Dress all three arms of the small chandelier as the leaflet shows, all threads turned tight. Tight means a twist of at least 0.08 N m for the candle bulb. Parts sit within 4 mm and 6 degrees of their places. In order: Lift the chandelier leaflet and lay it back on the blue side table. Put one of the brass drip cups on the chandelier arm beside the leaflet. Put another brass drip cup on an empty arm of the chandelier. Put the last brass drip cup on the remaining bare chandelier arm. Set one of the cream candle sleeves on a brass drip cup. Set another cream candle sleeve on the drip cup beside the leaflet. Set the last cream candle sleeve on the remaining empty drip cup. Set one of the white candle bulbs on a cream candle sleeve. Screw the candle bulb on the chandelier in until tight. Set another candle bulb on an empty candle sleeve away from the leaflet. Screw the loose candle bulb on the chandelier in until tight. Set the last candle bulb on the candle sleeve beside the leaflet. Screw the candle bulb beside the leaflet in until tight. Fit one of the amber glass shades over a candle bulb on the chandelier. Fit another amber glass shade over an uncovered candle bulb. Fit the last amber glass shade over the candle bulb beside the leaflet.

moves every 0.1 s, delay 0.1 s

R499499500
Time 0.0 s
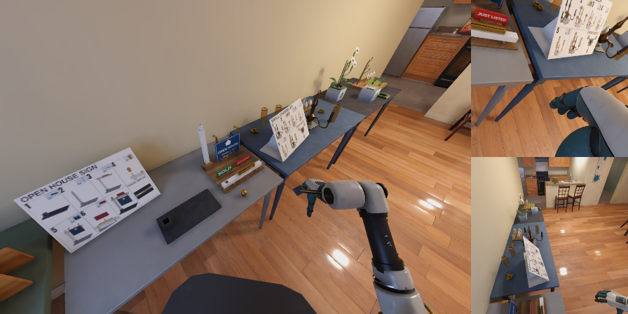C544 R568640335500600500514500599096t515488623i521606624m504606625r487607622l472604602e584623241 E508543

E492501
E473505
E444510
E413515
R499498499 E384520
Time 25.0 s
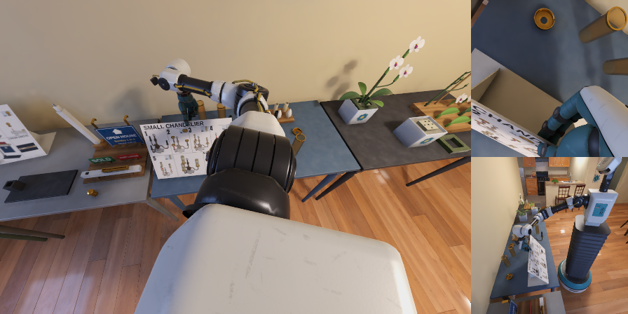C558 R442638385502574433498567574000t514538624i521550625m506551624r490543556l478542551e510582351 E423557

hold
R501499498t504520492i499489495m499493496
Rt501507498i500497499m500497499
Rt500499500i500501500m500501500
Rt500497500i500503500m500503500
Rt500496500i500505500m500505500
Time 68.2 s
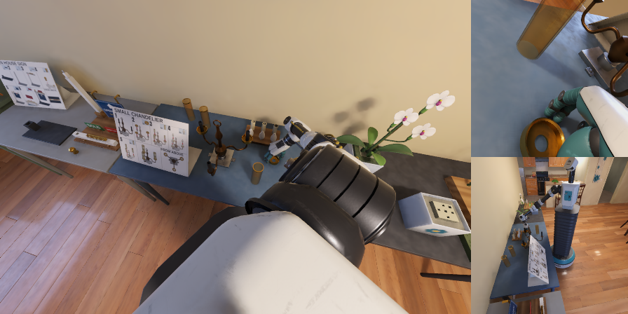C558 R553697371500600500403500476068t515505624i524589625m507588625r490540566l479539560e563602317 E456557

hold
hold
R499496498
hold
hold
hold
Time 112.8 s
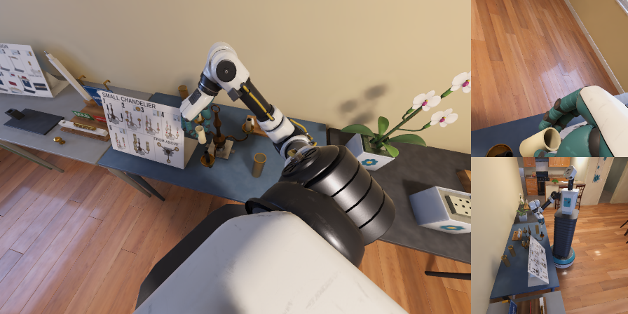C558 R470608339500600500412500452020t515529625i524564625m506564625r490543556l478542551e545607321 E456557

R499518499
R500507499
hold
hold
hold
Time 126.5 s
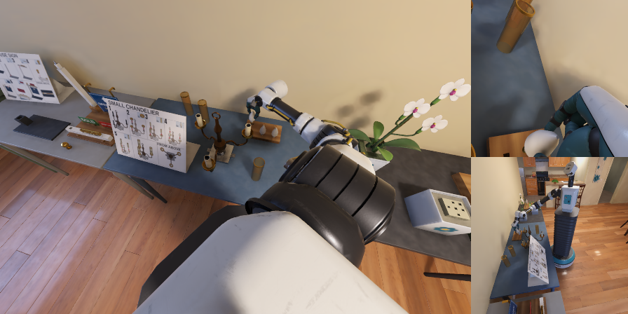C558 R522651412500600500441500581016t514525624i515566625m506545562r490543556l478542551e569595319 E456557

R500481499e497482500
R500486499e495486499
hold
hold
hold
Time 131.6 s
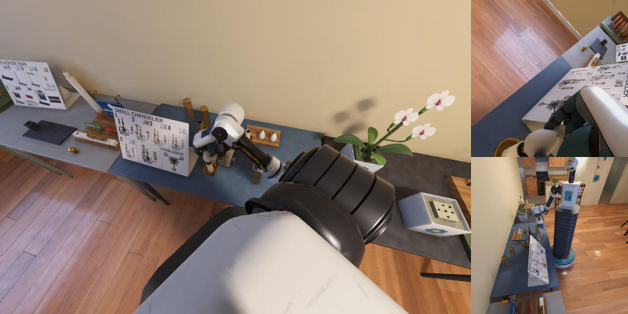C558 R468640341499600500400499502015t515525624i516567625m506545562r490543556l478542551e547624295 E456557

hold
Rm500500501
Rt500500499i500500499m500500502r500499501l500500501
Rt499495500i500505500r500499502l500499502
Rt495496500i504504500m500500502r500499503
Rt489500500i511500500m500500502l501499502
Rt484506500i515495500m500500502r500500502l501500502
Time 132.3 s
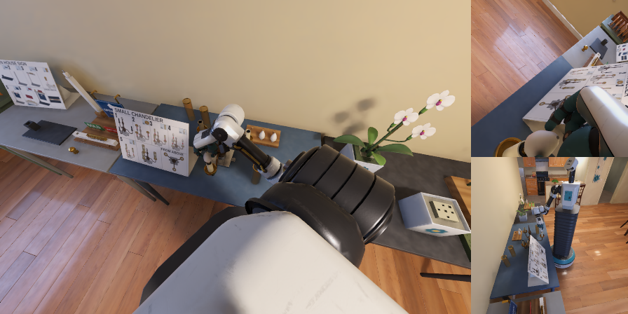C558 R468640341499600500400499502021t513521624i517570625m506545565r490542558l478541553e547624295 E456557

Rt486509500i513492500m500500502
Rt494509500i506492500r500500501
Rt503511500i498490499m500500502r500500501l500500501
Rt509512499i493488497
Rt512508500
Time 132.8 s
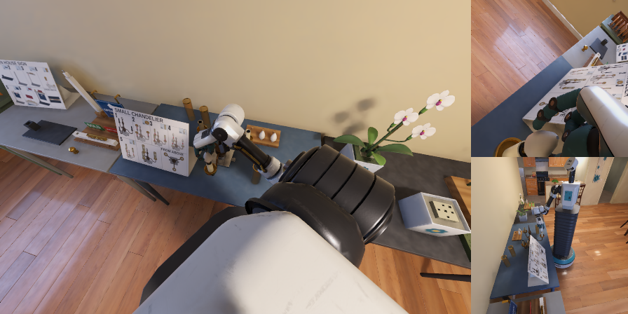C558 R468639341499600500400499502004t498533624i531559625m506545568r490542561l478541555e547624295 E456557

hold
Rt511506499i494492497r500500501
Rt512507499i493493497
Rt513507498i492493497
R499499499t513509497i492492496l500500501
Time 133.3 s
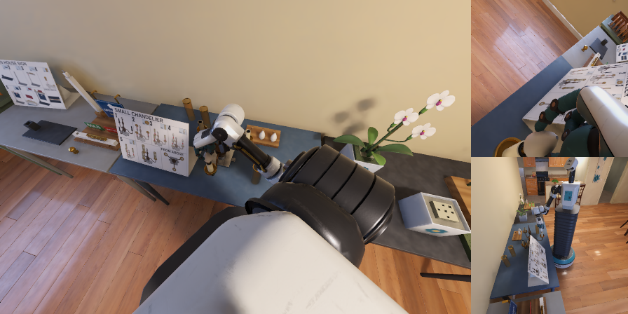C558 R468639341499600500400499502009t503529624i527562626m506545568r490542562l478541556e547624295 E456557

Rt514510497i493491496
Rt513512496i494490496
Ri496489497m500500501
Rt505500499i496501500l501500500
Rt503498500i498504500
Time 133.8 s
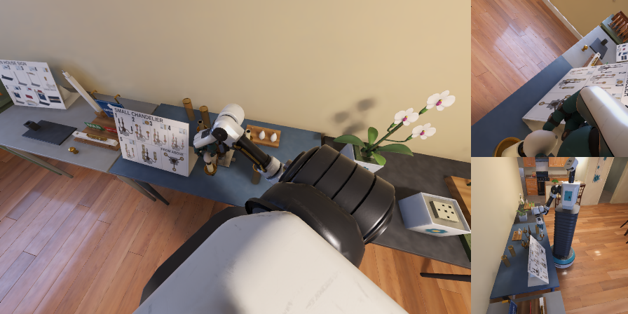C558 R468640341499600500400499502015t514525624i516566625m506545569r490542562l478541556e547624295 E456557

Rt502496500i499505500
Rt499497500i501504500
Rt491499500i508501500
Rt484504500i515496500
Rt483508500i517492500
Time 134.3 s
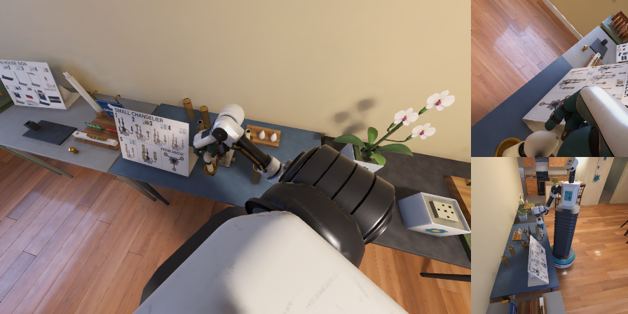C558 R468639341499600500400499502021t510521624i520571626m506545569r490542562l479541556e547624295 E456557

Rt489509500i510492500
Rt499510500i501491499
R499499499t507512499i494488497
Rt510512499i492487497
Rt511507500i494492498
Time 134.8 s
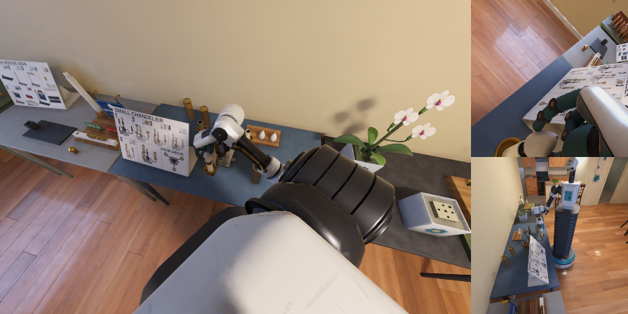C558 R468639341499600500400499502004t498533624i531559625m506545569r490542562l479541556e547624295 E456557

Ri494492497
Rt512507499i494493497
Rt513507498i493493496
Rt514508497i493492496
Rt514509497i492492496
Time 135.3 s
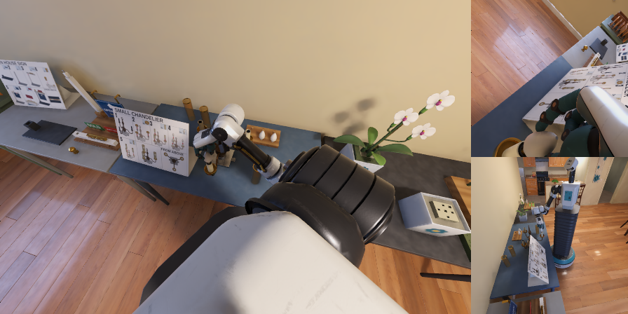C558 R468639341499600500400499502010t504529624i526562625m506545569r490542562l479541556e547624295 E456557

Rt513511497i493490497
Rt511513497i494489497
Rt509514496
Rt504499499i498502500
Rt502496499i499505500
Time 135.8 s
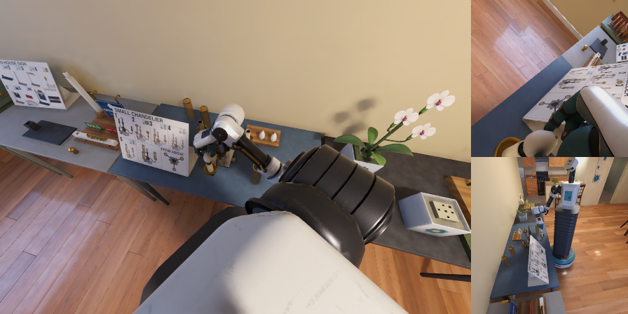C558 R468640341499600500400499502015t516525624i515566626m506545569r490542562l479541556e547623295 E456557

Rt500496500i499505500
Rt494497500i505503500
Rt487501500i513499500
Rt482507500i517494500
Rt485509500i513492500
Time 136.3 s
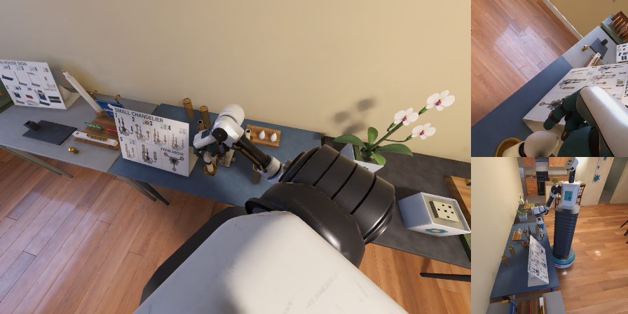C558 R468640341499600500400499502021t510521624i521570626m506545569r490542562l479541556e547624295 E456557

Rt495510500i505491499
Rt505511500i497489498
Rt510513499i493487497
R499499499t511508500i494491498
Ri494492497
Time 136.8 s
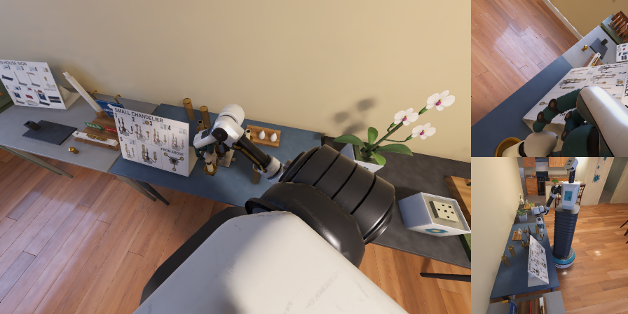C558 R468640341499600500400499502003t499533624i531558625m506545569r490542562l479541556e547624295 E456557

Rt511506499i493493497
Rt512507498i493493496
Rt513508497i492493496
Rt514509497i493492496
Rt513510497i493491497
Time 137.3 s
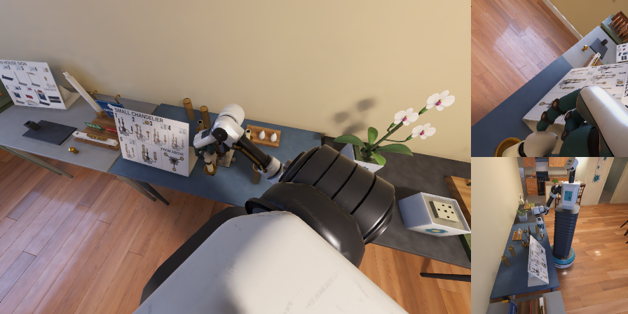C558 R468640341499600500400499502011t505528624i524563625m506545569r490542562l479541556e547624295 E456557

R499499499t512512497i494490497
Rt510513496
Rt505500499i497502500
Rt503497499i499504500
Rt502496500i499506500
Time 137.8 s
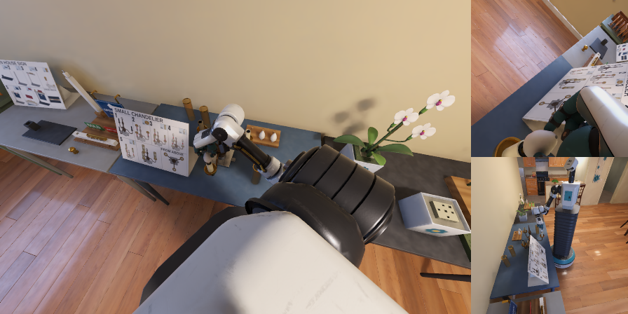C558 R468640341499600500400499502017t515524624i515567625m506545569r490542562l479541556e547624295 E456557

Rt497497500i502504500
Rt489500500i509500500
Rt483505500i516495500
Rt483509500i516492500
Rt491509500i509491500
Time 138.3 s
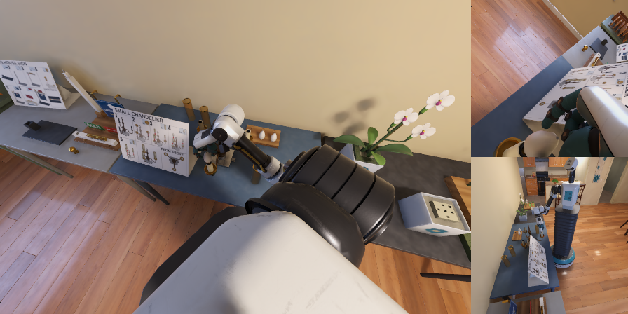C558 R468640341499600500400499502019t506522624i525569626m506545569r490542562l479541556e547624295 E456557

Rt501510500i499490499
Rt508512499i493488497
Rt510512499i492488497
Rt511507500i494492497
hold
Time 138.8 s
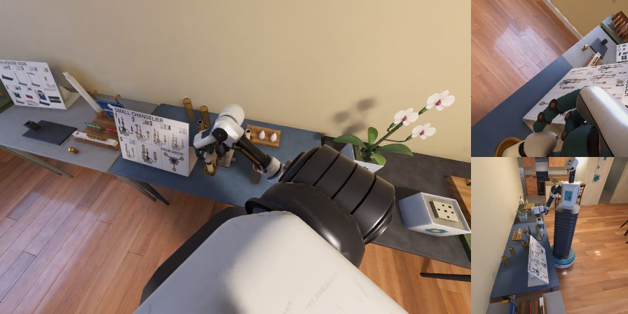C558 R468640341499600500400499502004t499533624i530559625m506545569r490542562l479541556e547624295 E456557

Rt512506499i494493497
Rt513507498i493493496
R499500499t514508497i492492496
Rt513510497i492491496
Rt513511497i493490497
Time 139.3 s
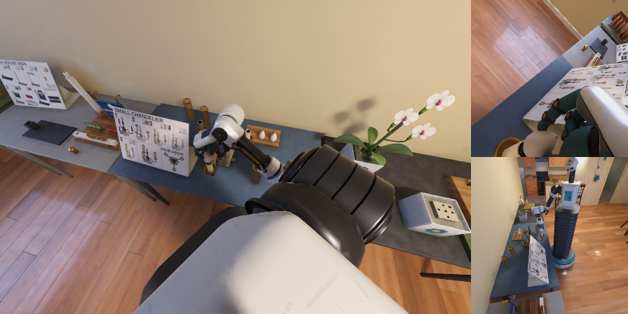C558 R468640341499600500400499502011t505528624i524563625m506545569r490542562l479541556e547624295 E456557

Rt511513497i495489497
Rt509514496
Rt503498499i498503500
Rt501495499i499506500
Rt499496500i500505500
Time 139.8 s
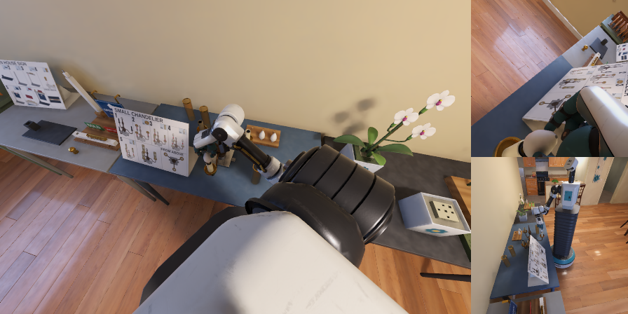C558 R468640341499600500400499502016t516525624i515566626m506545569r490542562l479541556e547624295 E456557

Rt493498500i507502500
Rt485503500i514497500
Rt483508500i517493500
Rt487509500i511492500
Rt497510500i503491499
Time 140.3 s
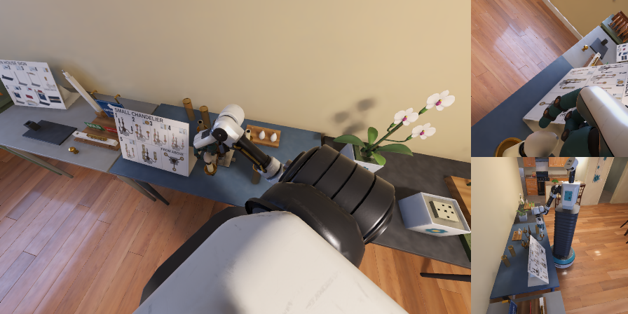C558 R468640341499600500400499502017t502524624i529568626m506545569r490542562l479541556e547624295 E456557

Rt506512500i496489498
Rt510512499i493487497
Rt511507500i494491498
Ri494492497
Rt511506499i493493497
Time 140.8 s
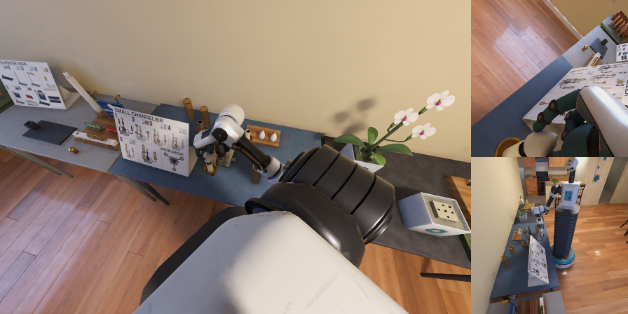C558 R468640341499600500400499502004t500532624i530559626m506545569r490542562l479541556e547624295 E456557

Rt512507498i492493496
Rt513508497i492493496
Rt514509497i493492496
Rt513511497i494490497
Rt512513497i495489497
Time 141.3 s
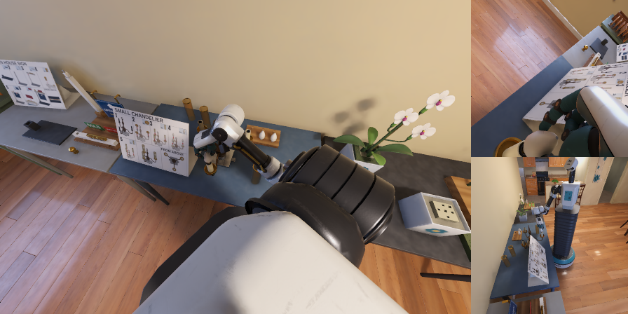C558 R468640341499600500400499502014t509526624i521565625m506545569r490542562l479541556e547624295 E456557

hold
Rt504499499i497502500
Rt502496499i498505500
Rt502496500i499505500
Rt497497500i504503500
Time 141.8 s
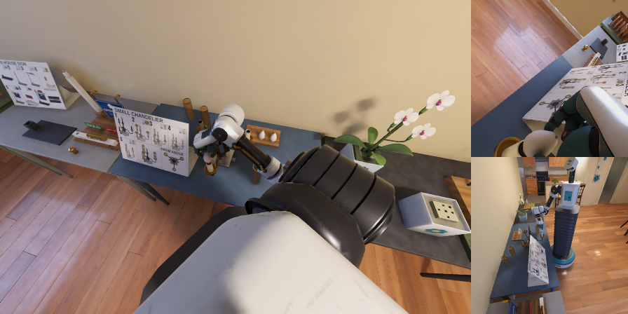C558 R468640341499600500400499502018t515523624i515568626m506545569r490542562l479541556e547624295 E456557

Rt488501500i511499500
Rt482506500i516495500
Rt484509500i514492500
Rt493510500i507491499
Rt503511499i498490498
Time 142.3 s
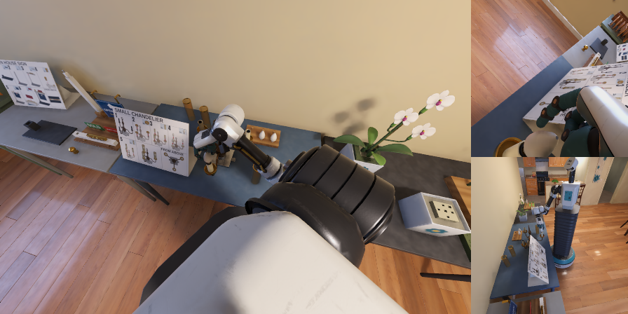C558 R468640341499600500400499502012t497527624i533564626m506545569r490542562l479541556e547624295 E456557

R499499499t509512499i493488497
Rt511508500i493491498
Rt511507500
Rt511506499i494493497
Rt512507498i494493496
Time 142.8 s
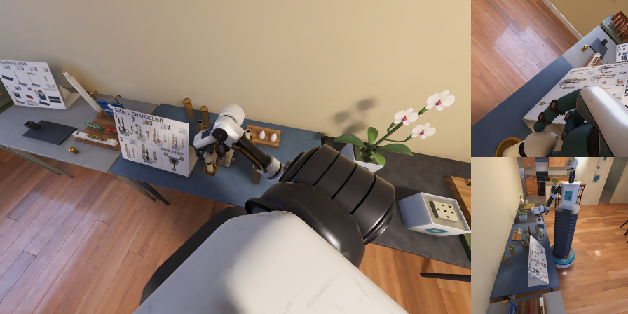C558 R468640341499600500400499502005t500532625i529560626m506545569r490542562l479541556e547624295 E456557

Rt513508498i493493496
Rt513509497i493492496
Rt513510497i493491497
Rt513511497i494490497
Ri496489497
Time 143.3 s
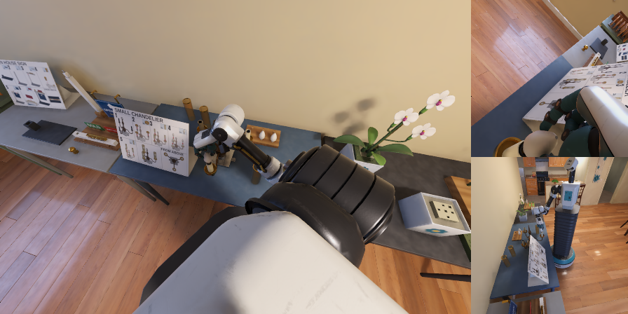C558 R468640341499600500400499502013t508526624i521564625m506545569r490542562l479541556e547624295 E456557

Rt505500499i496501500
Rt503498499i498504500
Rt502496500i499506500
Rt499497500i501504500
Rt491499500i508501500
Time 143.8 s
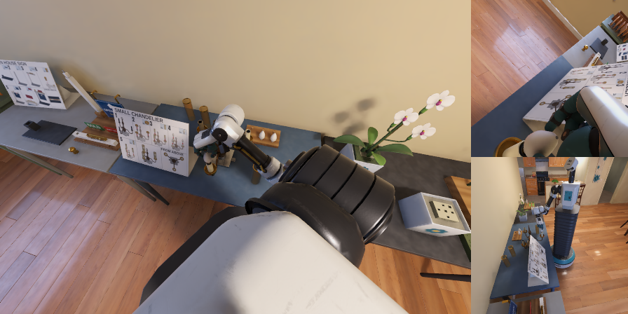C558 R468640341499600500400499502019t516523624i515569625m506545569r490542562l479541556e547624295 E456557

Rt484503500i515496500
Rt482508500i516492500
Rt489509500i510491500
Rt499510500i501490499
Rt508512499i494488497
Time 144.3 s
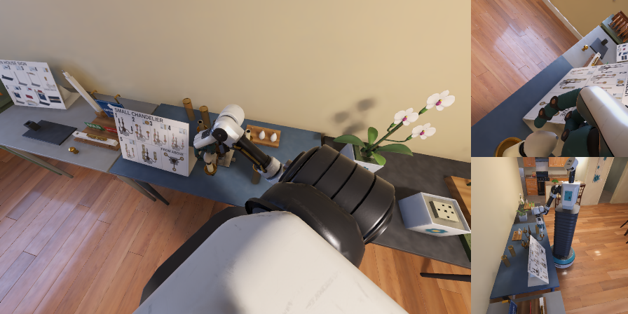C558 R468640341499600500400499502009t496529624i533562626m506545569r490542562l479541556e547624295 E456557

Rt510512499i492488497
Rt511507500i494492498
Ri494493497
Rt512506499i494493497
R499500499t512507498i493493496
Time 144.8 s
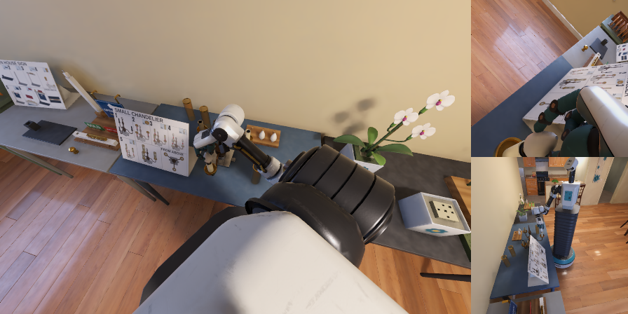C558 R468640341499600500400499502006t501531625i529560626m506545569r490542562l479541556e547624295 E456557

Rt513508497i493492496
Rt513510497i493492496
Rt513511497i494491497
R499499499t511512497i494489497
Rt510513496i497489497
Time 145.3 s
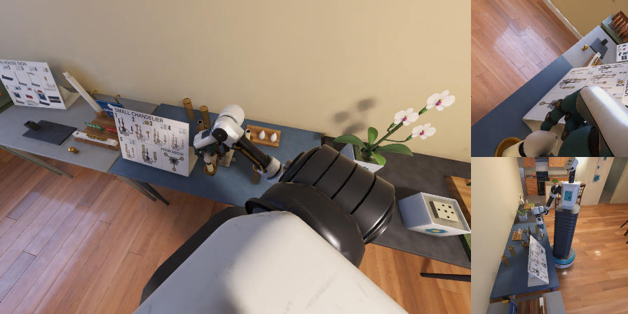C558 R468640341499600500400499502014t510526624i520565625m506545569r490542562l479541556e547624295 E456557

Rt504499499i497502500
Rt502496499i499505500
Rt500496500i499505500
Rt494498500i505503500
Rt487501500i513499500
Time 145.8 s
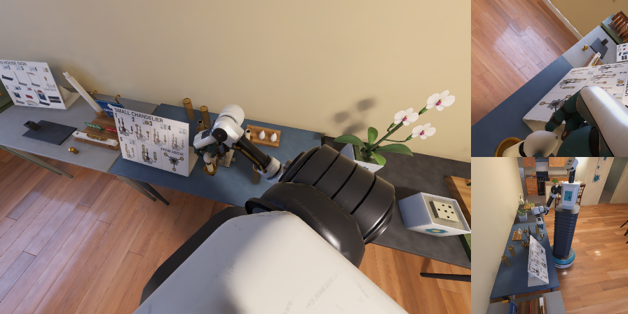C558 R468640341499600500400499502020t516522624i514570626m506545569r490542562l479541556e547624295 E456557

Rt482507500i517494500
Rt485509500i513492500
Rt495510500i505491499
R499499499t505511500i497489498
Rt510512499i493487497
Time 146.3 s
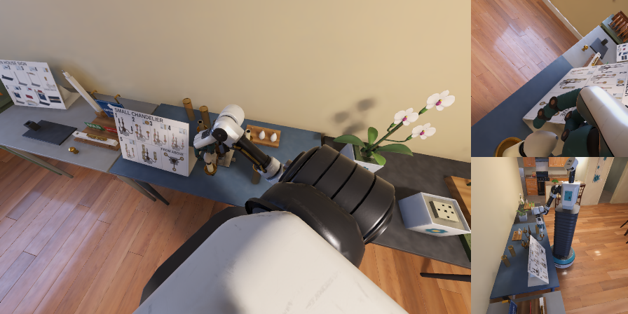C558 R468640341499600500400499502006t497531624i533561625m506545569r490542562l479541556e547624295 E456557

Rt511507500i494491498
Ri494493498
Rt511506499i493493497
Rt512507498i493493496
Rt513508497i493493496
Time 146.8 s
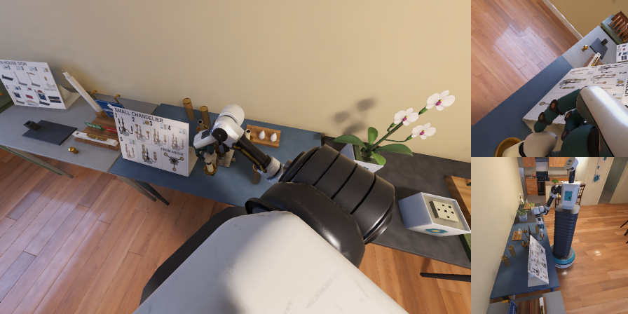C558 R468640341499600500400499502007t501530624i528560626m506545569r490542562l479541556e547624295 E456557

Rt514509497i493492496
Rt514510497i493491497
Rt512512497i493490497
Rt510513497
Rt504500500i497502500
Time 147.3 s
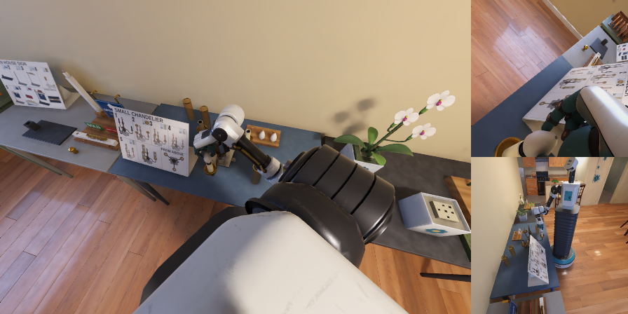C558 R468640341499600500400499502015t512525624i518565625m506545569r490542562l479541556e547624295 E456557

Rt502497499i499504500
Rt501496499i499506500
Rt498497500i503504500
Rt490500500i510501500
Rt484505500i516495500
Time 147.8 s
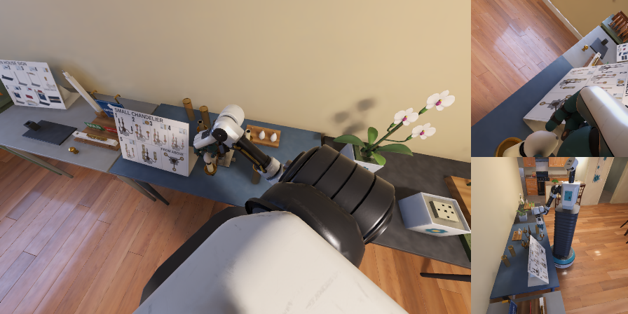C558 R468640341499600500400499502021t516521624i515571625m506545569r490542562l479541556e547624295 E456557

Rt483509500i515492500
Rt491509500i508491500
Rt501510500i500490499
Rt508512499i493488497
Rt510512499i493488497
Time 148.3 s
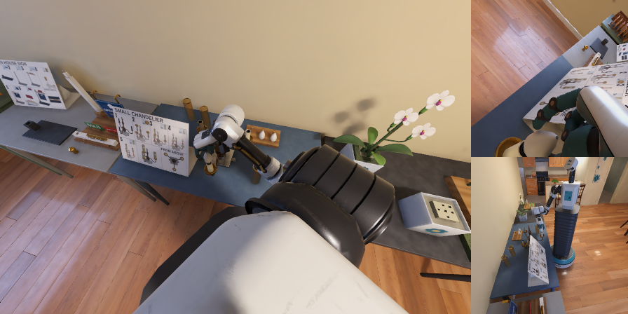C558 R468640341499600500400499502006t498531624i533560625m506545569r490542562l479541556e547624295 E456557

Rt510507500i494492498
Rt511506499i494493497
R499500499t512506499i493493497
Rt513507498i493493496
Rt513508497i493492496
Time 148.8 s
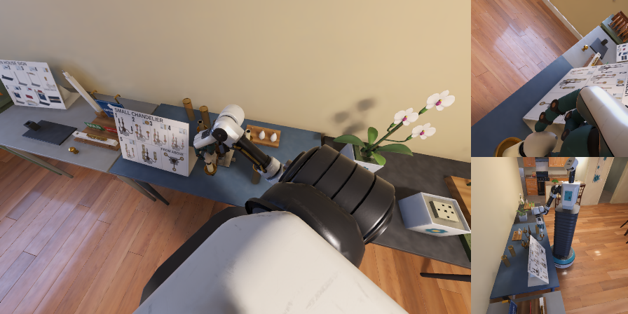C558 R468640341499600500400499502008t503529624i527561626m506545569r490542562l479541556e547624295 E456557

Rt513510497i493492496
Rt512511497i493490497
R499499499t511513497
Ri498489497
Rt503498500i498503500
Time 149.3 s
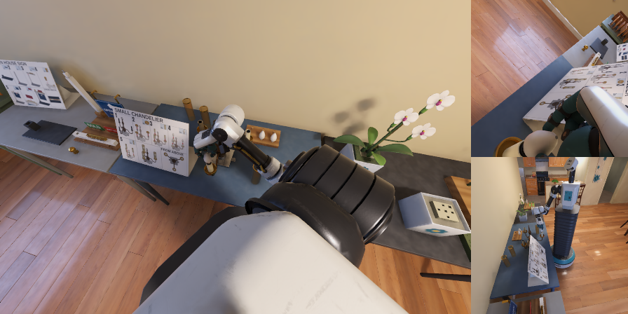C558 R468640341499600500400499502015t514525625i516565626m506545569r490542562l479541556e547624295 E456557

Rt502495499i498506500
Rt500496500i500505500
Rt493498500i506503500
Rt485503500i514497500
Rt482508500i517493500
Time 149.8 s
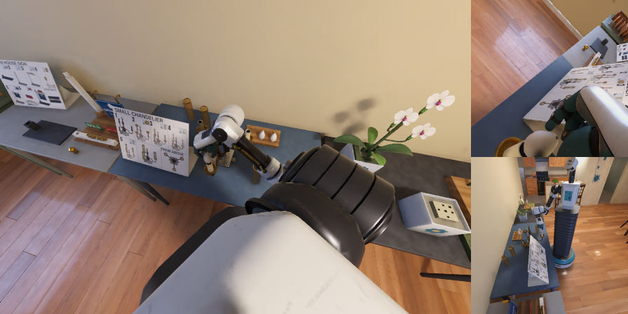C558 R468640341499600500400499502022t511521624i519571626m506545569r490542562l479541556e547624295 E456557

Rt488509500i512491500
Rt497510500i503491499
R499499499t506512499i495489498
Rt510512499i492487497
Rt511507499i494491497
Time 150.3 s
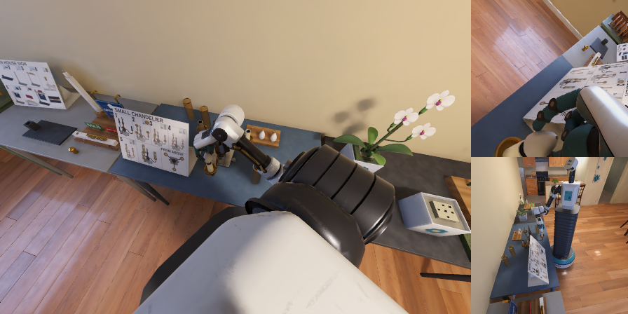C558 R468640341499600500400499502003t499533624i531559625m506545569r490542562l479541556e547624295 E456557

Ri494492497
Rt512506499i494493497
Rt512507498i493493496
Rt513508498i493493496
Rt513509497i492492496
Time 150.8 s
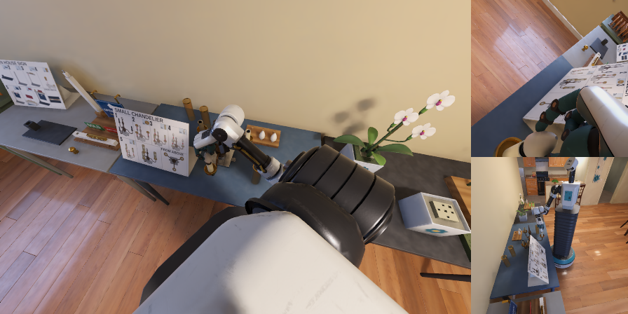C558 R468640341499600500400499502009t502529624i527561626m506545569r490542562l479541556e547624295 E456557

Rt513511497i493491497
Rt512512497i494489497
Rt510513496i497489497
Rt505499499i498502500
Rt502496499i499505500
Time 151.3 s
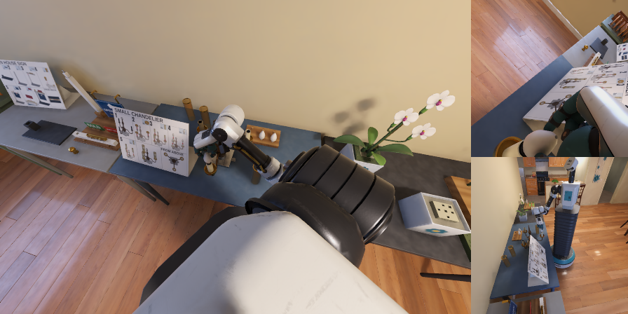C558 R468640341499600500400499502015t515525624i515566625m506545569r490542562l479541556e547624295 E456557

Rt501496500i499505500
Rt496497500i504503500
Rt488501500i511499500
Rt482506500i516495500
Rt484509500i514492500
